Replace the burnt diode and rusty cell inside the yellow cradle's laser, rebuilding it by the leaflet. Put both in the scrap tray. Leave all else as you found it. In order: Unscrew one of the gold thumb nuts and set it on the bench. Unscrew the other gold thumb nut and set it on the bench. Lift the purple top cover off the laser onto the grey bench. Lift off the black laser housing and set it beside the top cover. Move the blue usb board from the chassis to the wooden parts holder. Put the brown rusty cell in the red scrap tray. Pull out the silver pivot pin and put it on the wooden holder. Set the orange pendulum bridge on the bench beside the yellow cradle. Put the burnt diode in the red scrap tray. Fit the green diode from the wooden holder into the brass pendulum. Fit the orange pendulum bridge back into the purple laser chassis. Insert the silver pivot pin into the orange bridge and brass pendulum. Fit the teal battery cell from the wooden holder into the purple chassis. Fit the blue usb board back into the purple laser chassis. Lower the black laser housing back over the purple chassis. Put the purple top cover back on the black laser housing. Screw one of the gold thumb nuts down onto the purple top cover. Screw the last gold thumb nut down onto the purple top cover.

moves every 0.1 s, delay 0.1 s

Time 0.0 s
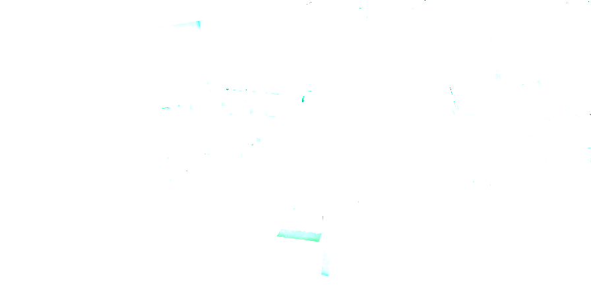C521 R559561470500600500537500593128e611505522 L534540392500600500537500593128e564486324

hold
B502500496
B506500485
B512500471
B518499457
R500501502 L499500502 B523499445
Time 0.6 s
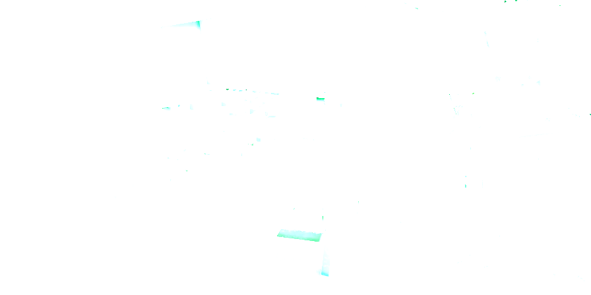C521 R559561477500600500543500590128e614505525 L530539400500600500543500590128e558486329

B526499437
B528498432
B529498429
B529498430
B528498434
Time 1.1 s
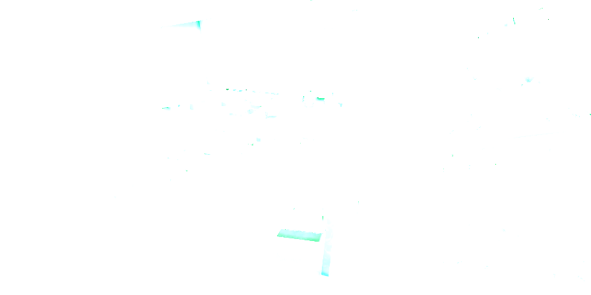C521 R566561505500600500564500577128e630505538 L518539439500600500564500577128e529486361

B524498441
B520499451
L501500499 B515500463
B509500477
R499499499 B504500491
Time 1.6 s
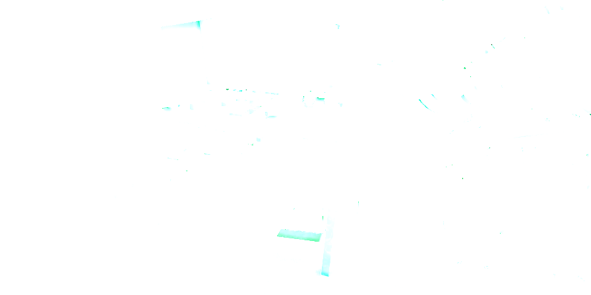C521 R576561525500600500578500563128e647505545 L516540469500600500578500563128e510486394

L500499498
hold
hold
hold
L500501498500505500500
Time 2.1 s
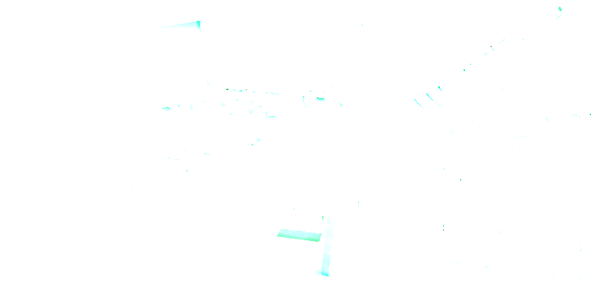C521 R576561525500600500578500563128e648505545 L516539470500600500578500563128e509486396

L499503496500512500460
L497506492500523500460
L496508489500534500460
L496511485500542500500e492515487
L495512483500547500460e493515485
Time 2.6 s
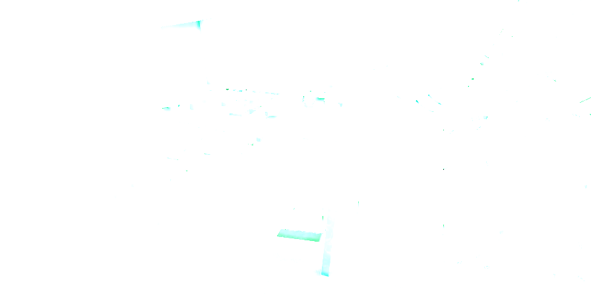C521 R576561526500600500578500562128e648505546 L515542466500600500597500524111e506490393

L495512483500550500460e492517486
L495512484500550500460e492519487
L495512483499550500460e494518486
L495512483499550500460e495517486
L495512484500550500479e496518485
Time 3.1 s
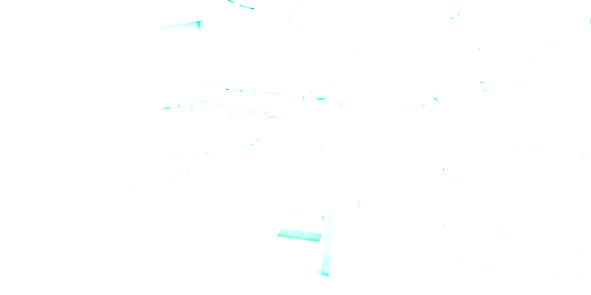C521 R576561526500600500578500562128e648505546 L512549456500600500576500435039e502500385

L495512483500550500500e497518484
L495512483500550500500e498517484
L495512483500550500500e499517484
L495513483500550501500e501515484
L495513483500550500500
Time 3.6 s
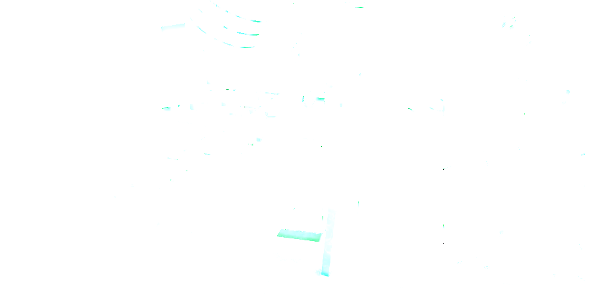C521 R576561526500600500578500562128e648505546 L509556447500600500490500400028e500510376

L495512483500550500500
L495512484500550500500
L495512485500546500500
L496511487499540500500
L497511490500529500500
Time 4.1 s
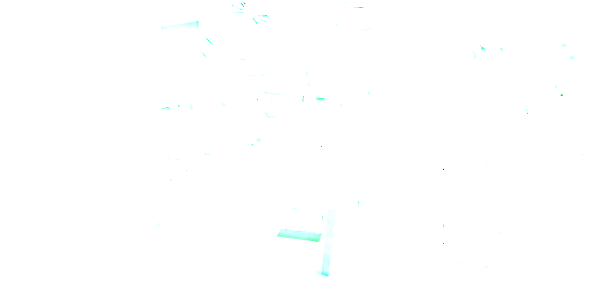C521 R576561526500600500578500562128e648505546 L507563438500600500415500447028e502519367

L499511494500518500500
L500510497500509500500
L500509499
L500507500
L500504501
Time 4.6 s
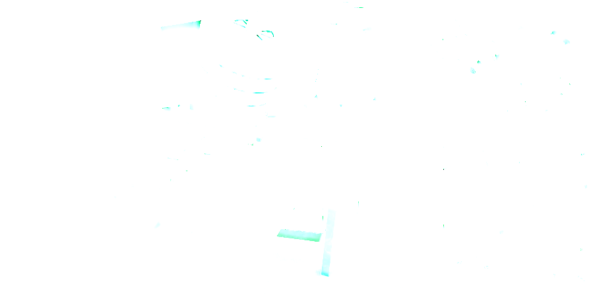C521 R576561526500600500578500562128e648505546 L506568435500600500405500469028e503523364

hold
hold
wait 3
L500503500
L499506500500499501500
L499509500
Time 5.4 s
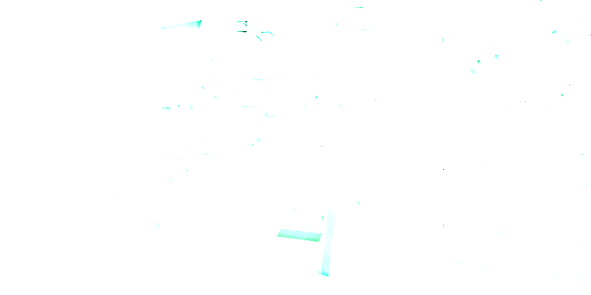C521 R576561526500600500578500562128e648505546 L506570436500600500405500469028e503524364

L500510500
L501508500
L500506500500500500484
hold
hold
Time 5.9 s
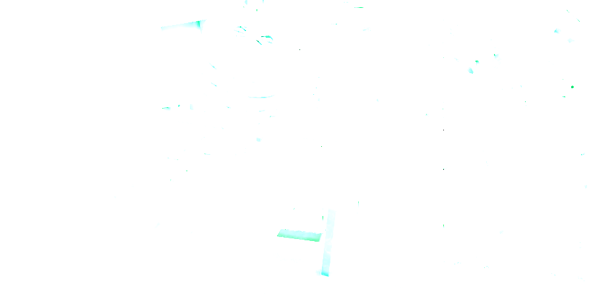C521 R576561526500600500578500562128e648505546 L506574436499600500405499468028e503525363

hold
hold
hold
L500499500500496500500
L500499500500475500500
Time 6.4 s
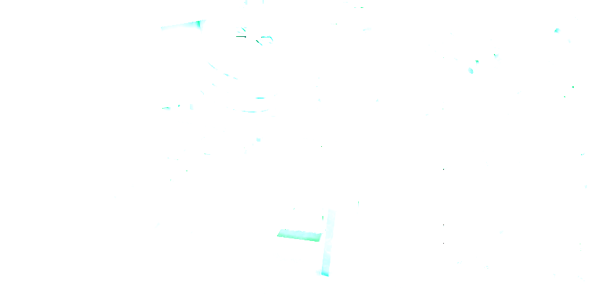C521 R576561526500600500578500562128e648505546 L506574436499600500405500467020e503525363

L500499500500453500500e501496500
L500499500500444500500
L500499500500442500500
L500499500500441500500
L500499500500441501500
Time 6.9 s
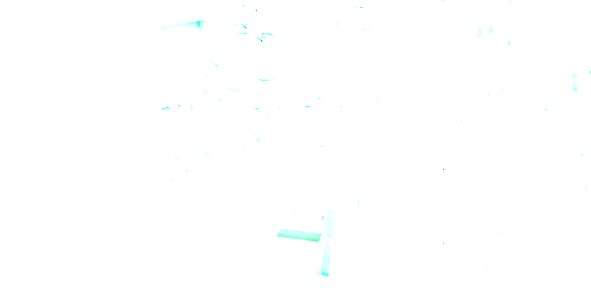C521 R576561526500600500578500562128e648505545 L506574436500600500469500405020e503524363

L500499500500442501500
L499499500500442500500
L499499500501441500500e501498500
L500499500501441500500
L500499500500442501500
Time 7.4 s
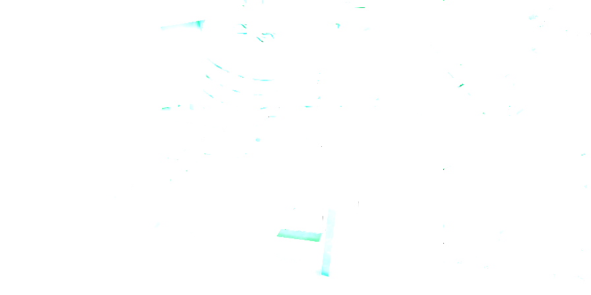C521 R576561526500600500578500563128e648505545 L506574436500600500572500431020e503524363

L500499499500442500500
L500499499500441500500
L500499499500441500500e501497500
L500499499500442500500
L500499500500442500500
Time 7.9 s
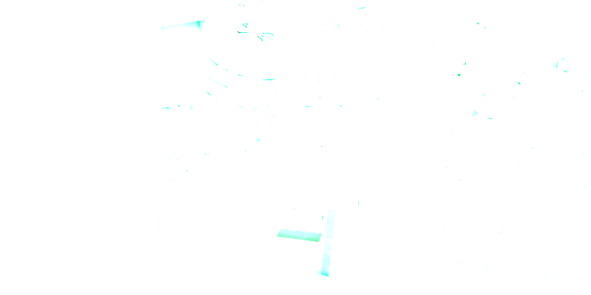C521 R576561526500600500578500562128e648505546 L506574436500600500594500535020e503524363

L500499500500442500500
L501499499500441500500
L501499500500441500500
L501499500500442500500e501495500
L500500500500442500500
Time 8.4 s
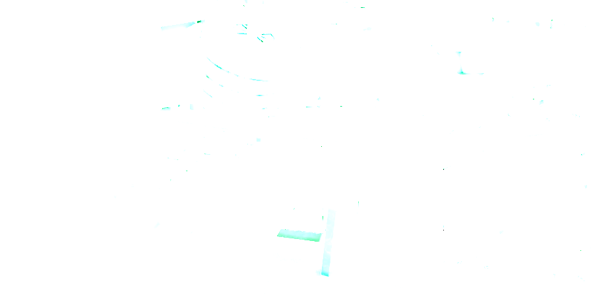C521 R576561526500600500578500562128e648505546 L506574436500600500510500600020e503524363

L500499500500442500500
L500499500500441500500
L500499500500445500510
L500499500500466500508
hold
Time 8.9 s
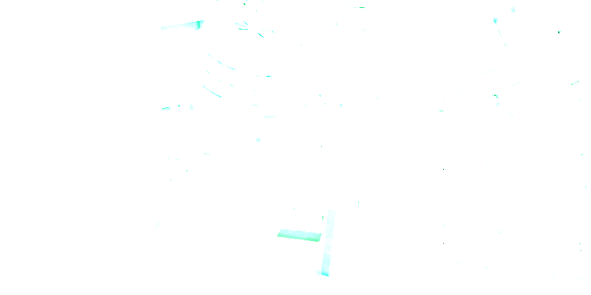C521 R576561526500600500578500562128e648505545 L506574436500600500419500558021e503523363

L500500500
L500501500500504500500
L500501500500525500500
L500500500500547500500
L500500500500557500500
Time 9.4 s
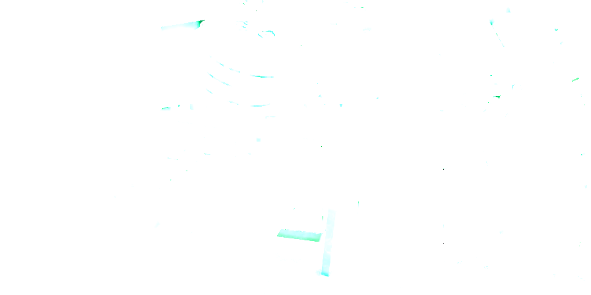C521 R576561526500600500578500562128e648505545 L506574436500600500434500575028e503523363

L500500500500558500500e501498499
L500500500500558500500
L500499500500559500500
L500500499499559500500
L500500500499558500500
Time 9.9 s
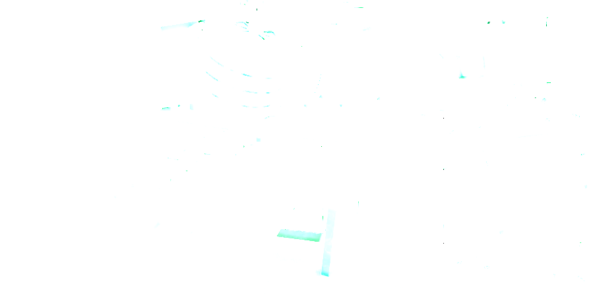C521 R576561526500600500578500562128e648505546 L506574436500600500539500592028e504524362

L500500501500558500500
L500500500500558500500
L500500500500558500500e501498499
L500500500500558500500
L500500500500558500500
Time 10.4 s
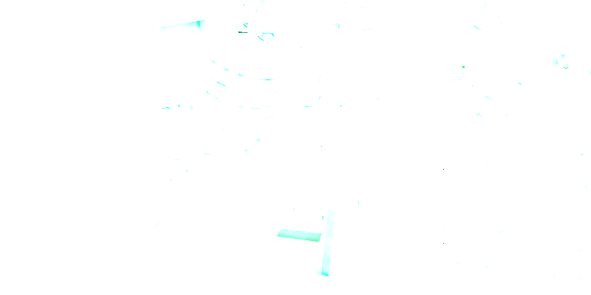C521 R576561526500600500578500562128e648505546 L506574436500600500600500506028e503524363

L500500499499559500500
L500500500500559500500
L500500501500558500500
L500500500500558501500
L500500500500558500500e501498499
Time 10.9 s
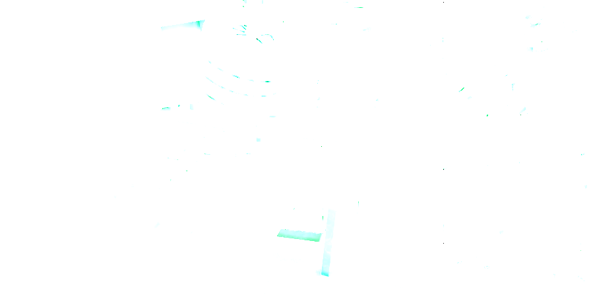C521 R576561526500600500578500562128e648505546 L506574436500600500549500413028e503524363

L500500500500558500500
L500500500500558500500
L500500499500559500500
L500500500500559500500
L500500500500558500500
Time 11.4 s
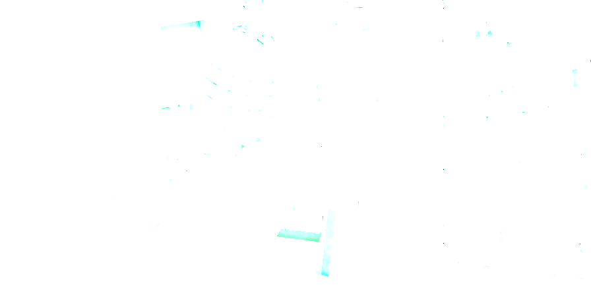C521 R576561526500600500578500562128e648505545 L506574436500600500443500418028e503525363

L500500500500554500484e501497500
L500500500500534500500
L500500500500512500500
hold
hold
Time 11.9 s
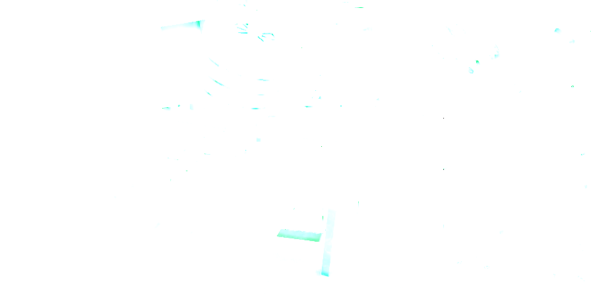C521 R576561526500600500578500563128e648505545 L506574436500600500405500469020e503524363

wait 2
L500500500500475500500
L500500500500450500500
L500500500500442500500
L500500500500442500500
L500500500500442500500
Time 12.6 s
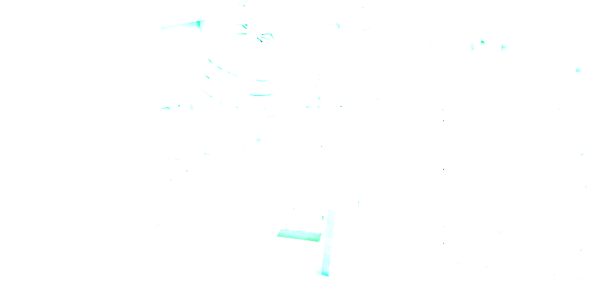C521 R576561526500600500578500562128e648505545 L506574436500600500440500420020e503524363

L500500500500442500500
L500500500500442500500e501497499
L500500500500441500500
L500500500500441500500
L500500500500442501500
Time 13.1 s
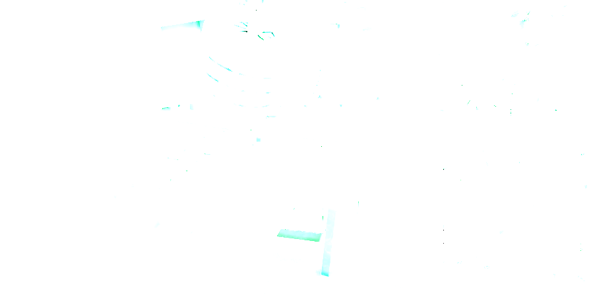C521 R576561526500600500578500562128e648505545 L506574436500600500545500411020e503524363

L500500500500442501500
L500500500500442500500
L499500500501441500500
L500500500501441501500e501499499
L500500500500442501500
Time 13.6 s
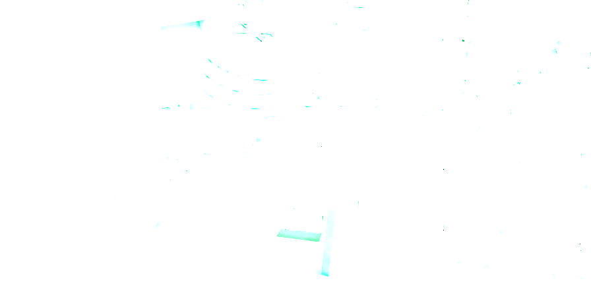C521 R576561526500600500578500562128e648505545 L506574436500600500600500502020e503524363

L500500500500442500500
L500500500500441500500
L500500500500441500500e501497499
L500500500500442500500
L500500500500442500500
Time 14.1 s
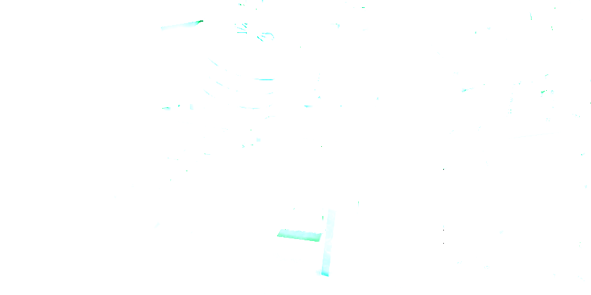C521 R576561526500600500578500562128e648505546 L506574436500600500542500591020e503524363

L500500500500441500500
L500500500500441500500
L500500500500442501500
L500500500500446501510e501497499
L500500500500466500508
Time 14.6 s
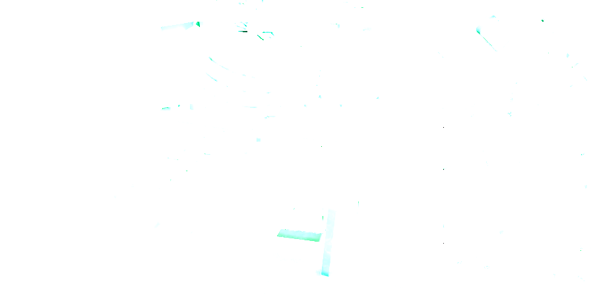C521 R576561526500600500578500562128e648505546 L506574436500600500437500577020e503524363

hold
hold
L500500500500504500500
L500500500500525500500
L500500500500547500500
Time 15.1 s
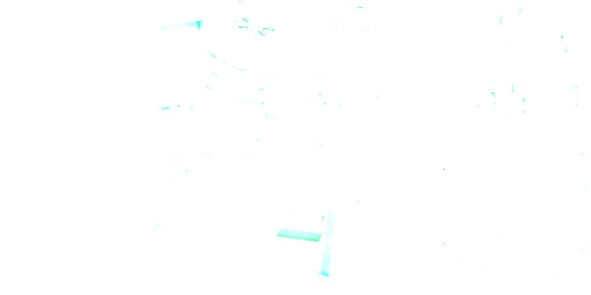C521 R576561526500600500578500562128e648505545 L506574436500600500418500557028e504523363

L500500500500556500500
L500500500500558500500
L500501500500559500500
L500500500500559500500e501498499
L500500500500558500500
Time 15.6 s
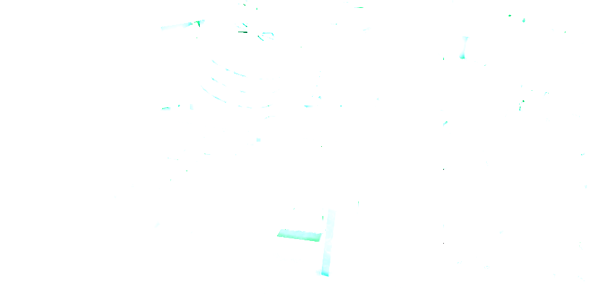C521 R576561526500600500578500562128e648505545 L506574436500600500506500600028e503524363

L500500500500558500500
L500500500499558500500
L500500500499558500500
L500500500500559500500
L499500500500559500500
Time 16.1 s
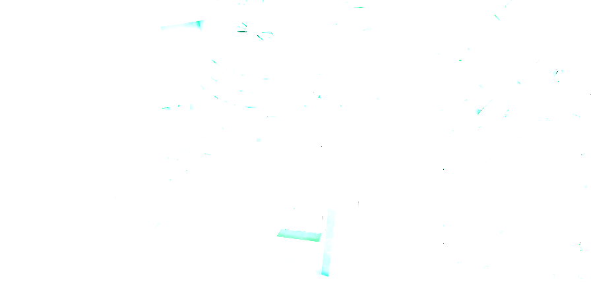C521 R576561526500600500578500562128e648505545 L506574436500600500592500539028e503524363

L500500500500558500500e501498498
L500500500500558500500
L500500500500558500500
L500500500500558500500
L500500500500558500500
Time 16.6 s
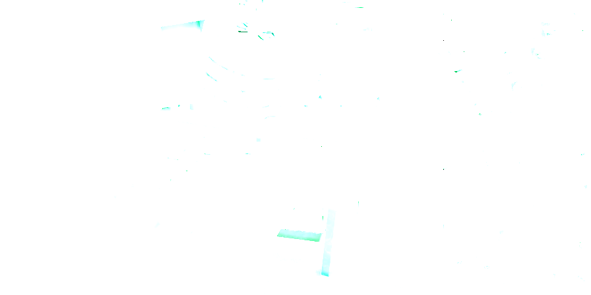C521 R576561526500600500578500562128e648505545 L506574436500600500575500434028e503524363

L500500500500559500500
L500500500500559500500
L500500500500558500500e501498498
L500500500500558500500
L500500500500558500500
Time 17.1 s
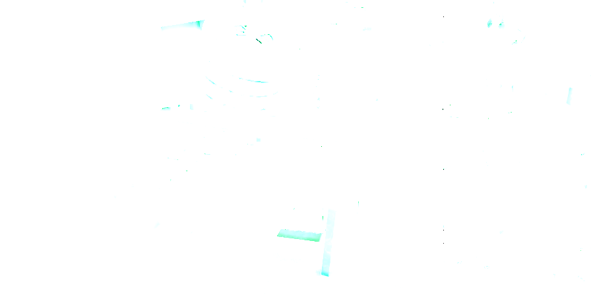C521 R576561526500600500578500562128e648505546 L506574436500600500473500404028e503524363

L500500500500558500500
L500500500500554500484
L500500500500534500500
L500500500500512500500
L500500500500502500500
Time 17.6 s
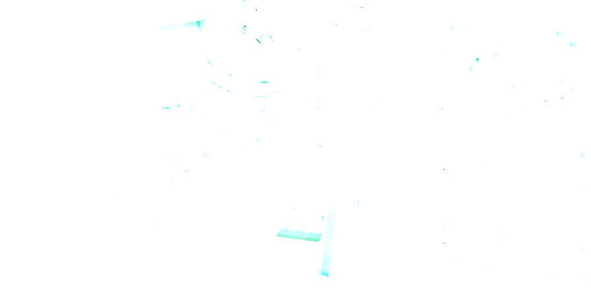C521 R576561526500600500578500562128e648505546 L506574436500600500406500467028e503525363

hold
hold
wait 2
L500500500500475500500
L500500500500450500500
L500500500500442500500e501497499
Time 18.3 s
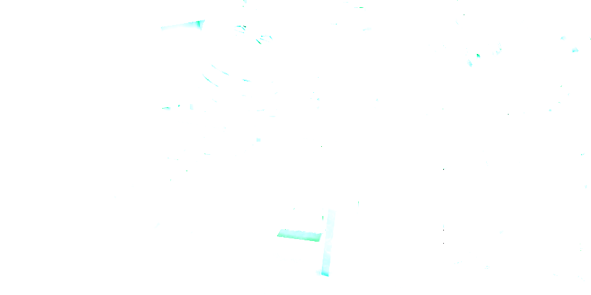C521 R576561526500600500578500562128e648505546 L506574436500600500417500444020e503525363

L500500500500442500500
L500500500500442500500
L500500500500442501500
L500500500500442501500
L500500500501441500500
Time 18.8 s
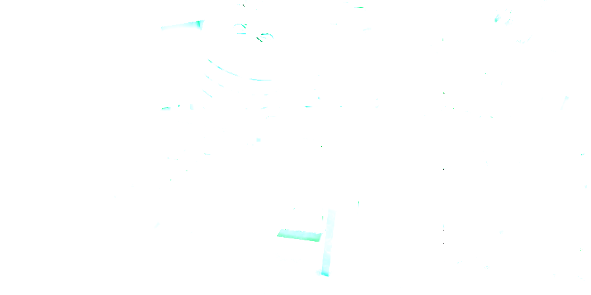C521 R576561526500600500578500562128e648505546 L506574436499600500513500401020e503524363

L500500500501441500500e502497498
L500500500500442500500
L500500500500442500500
L500500500500441500500
L500500500500441500500
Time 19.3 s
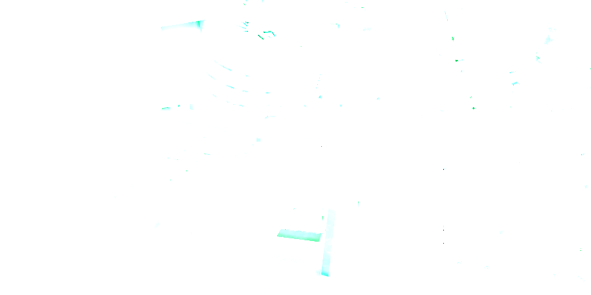C521 R576561526500600500578500562128e648505545 L506574436500600500595500469020e503524363

L500500500500442500500
L500500500500442500500
L500500500500441501500
L500500500500441501500e501496499
L499500500500442500500
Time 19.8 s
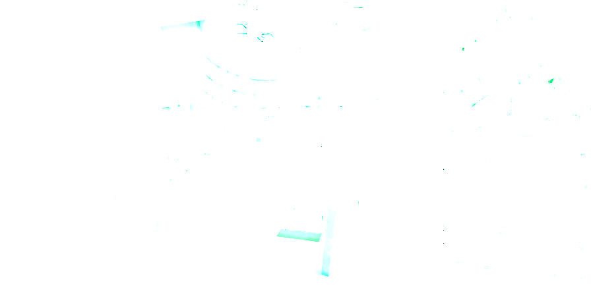C521 R576561526500600500578500562128e648505545 L506574436500600500569500572020e503524363

L499500500500442500500
L500500500500441500500
L500500500500441500500
L500500500500442500500
L500500500500442501500
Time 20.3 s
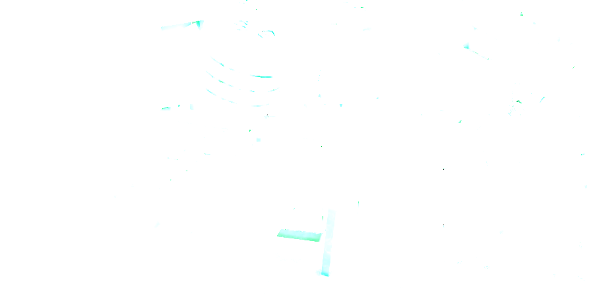C521 R576561526500600500578500562128e648505545 L506574436500600500465500594020e503523363

L500500500500446501510e501497497
L499500500501466500508
hold
hold
L501500500500504500500
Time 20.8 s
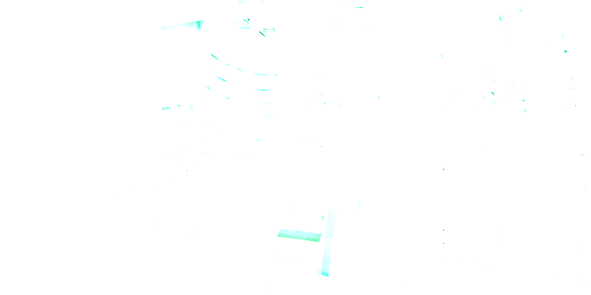C521 R576561526500600500578500562128e648505546 L506574436500600500416500555030e504523362

L501500500500525500500
L500500500499547500500
L499500500499556501500
L500500500500558500500
L500500500500559500500
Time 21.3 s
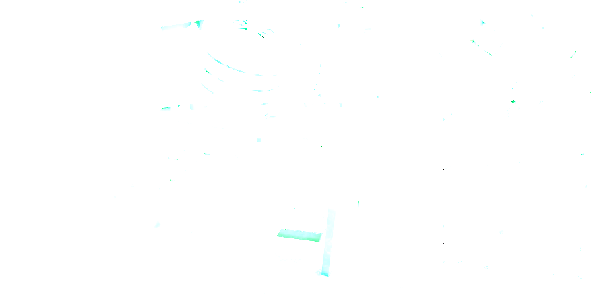C521 R576561526500600500578500562128e648505546 L506574436499600500472500596028e503523363

L500500500500559500500
L500500500500558500500e501499499
L500500500499558500500
L500500500499558500500
L500500500500558500500
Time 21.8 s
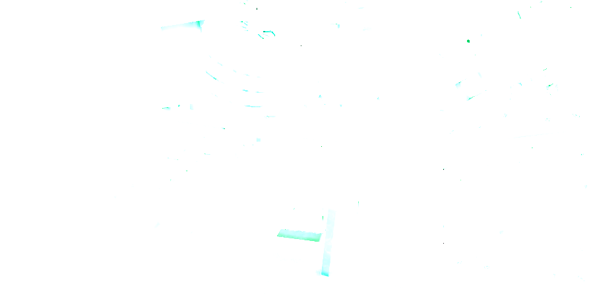C521 R576561526500600500578500562128e648505546 L506574436499600500574501567028e503524363

L500500500500559500500
L500500500500559500500
L500500500499558500500e500498500
L500500500499558500500
L500500500500558500500
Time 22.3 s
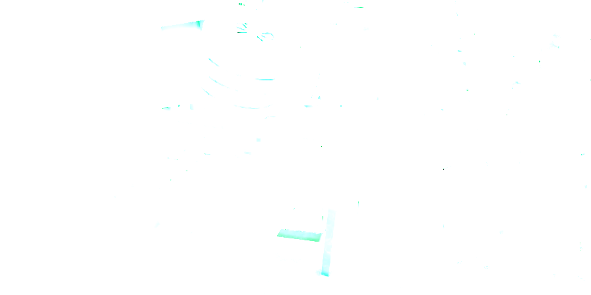C521 R576561526500600500578500562128e648505546 L506574436500600500593500462028e503524363

L500500500500558500500
L500500500500558500500
L500500500500559500500e501498499
L500500500500559500500
L500500500500558500500
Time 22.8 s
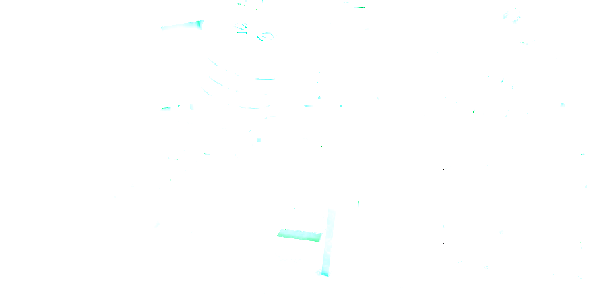C521 R576561526500600500578500562128e648505546 L506574436500600500506500400028e503524363

L500500500500558500500
L500500500500558500500
L500500499500558500500
L500500500500554500484
L500500500500534500500
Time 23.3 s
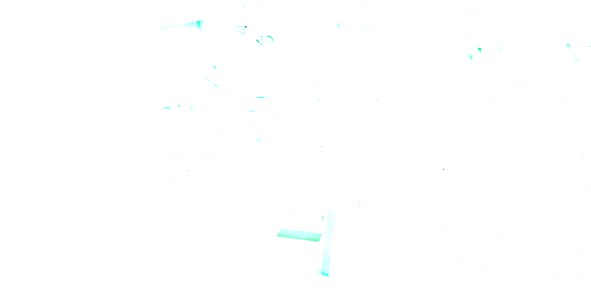C521 R576561526500600500578500562128e648505546 L506574436500600500414500450028e503525363

L500500500500512500500
L500500500500502500500
hold
hold
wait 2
L500500500500475500500e501497499
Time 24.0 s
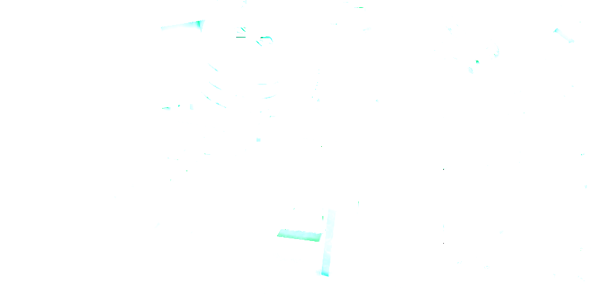C521 R576561526500600500578500562128e648505546 L506574436500600500405500468020e503525363

L500500500500450500500
L500500500500442500500
L500500500500442500500
L500500500500442500500
L500500500500442500500
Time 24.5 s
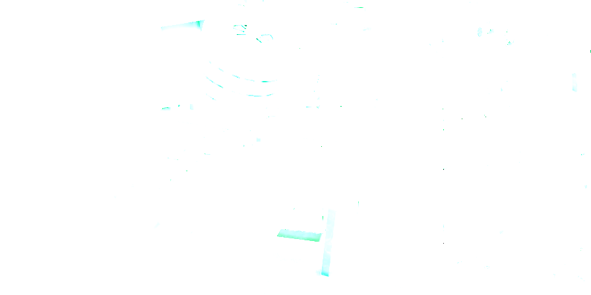C521 R576561526500600500578500562128e648505546 L506573436500600500469500405020e503524363

L500500500500442500500e501497499
L500500500500441500500
L500500500500441500500
L500500500500442501500
L500500500500442501500
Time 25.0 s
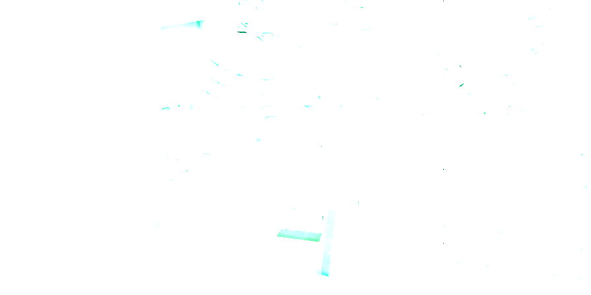C521 R576561526500600500578500562128e648505546 L506573436500600500572500431020e503524363

L500500500501441500500
L500500500501441500500e502497498
L500500500500442500500
L500500500500442500500
L500500500500442500500
